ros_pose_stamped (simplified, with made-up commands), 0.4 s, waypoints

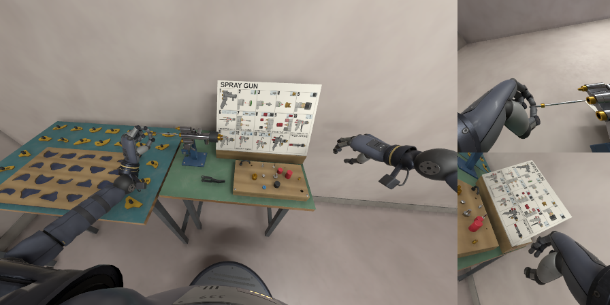R 546 -362 972, 41 1 -91, 72 61 33, 30, tips 15 24 125, 24 69 126, 6 69 125, -10 40 66, -22 39 59. L 540 357 1022, 90 -41 11, 0 -25 -97, 0, tips 17 -37 105, 19 -53 107, 7 -44 66, -10 -42 59, -22 -41 54. Base. Camera 129 10 1393, 67 8 -74, 12 -99 0
right_pose: {position: {x: 0.5457, y: -0.3618, z: 0.9721}, orientation: {x: 0.433, y: 0.876, z: 0.098, w: 0.187}}
right_gripper: {position: 0.0298}
right_thumb: {thumb_x: 0.0153, thumb_y: 0.0242, thumb_z: 0.1248}
right_index: {index_x: 0.0240, index_y: 0.0691, index_z: 0.1256}
right_middle: {middle_x: 0.0059, middle_y: 0.0688, middle_z: 0.1252}
right_ring: {ring_x: -0.0098, ring_y: 0.0402, ring_z: 0.0661}
right_little: {little_x: -0.0215, little_y: 0.0393, little_z: 0.0595}
left_pose: {position: {x: 0.5402, y: 0.3570, z: 1.0222}, orientation: {x: -0.424, y: 0.517, z: -0.668, w: 0.326}}
left_gripper: {position: 0.0000}
left_thumb: {thumb_x: 0.0171, thumb_y: -0.0373, thumb_z: 0.1054}
left_index: {index_x: 0.0190, index_y: -0.0532, index_z: 0.1074}
left_middle: {middle_x: 0.0066, middle_y: -0.0444, middle_z: 0.0664}
left_ring: {ring_x: -0.0102, ring_y: -0.0417, ring_z: 0.0593}
left_little: {little_x: -0.0216, little_y: -0.0405, little_z: 0.0538}
base: {forward: 0.0000, left: 0.0000, turn_left: 0.000}

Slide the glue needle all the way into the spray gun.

right_gripper: {position: 0.0300}
right_thumb: {thumb_x: 0.0154, thumb_y: 0.0239, thumb_z: 0.1248}
right_index: {index_x: 0.0233, index_y: 0.0697, index_z: 0.1256}
right_middle: {middle_x: 0.0059, middle_y: 0.0690, middle_z: 0.1253}
right_ring: {ring_x: -0.0098, ring_y: 0.0402, ring_z: 0.0662}
right_little: {little_x: -0.0213, little_y: 0.0393, little_z: 0.0596}
left_pose: {position: {x: 0.5402, y: 0.3364, z: 1.0219}, orientation: {x: -0.425, y: 0.518, z: -0.666, w: 0.328}}
left_thumb: {thumb_x: 0.0180, thumb_y: -0.0399, thumb_z: 0.1044}
left_index: {index_x: 0.0187, index_y: -0.0518, index_z: 0.1065}
left_middle: {middle_x: 0.0065, middle_y: -0.0445, middle_z: 0.0665}
left_ring: {ring_x: -0.0105, ring_y: -0.0412, ring_z: 0.0587}
left_little: {little_x: -0.0212, little_y: -0.0405, little_z: 0.0539}
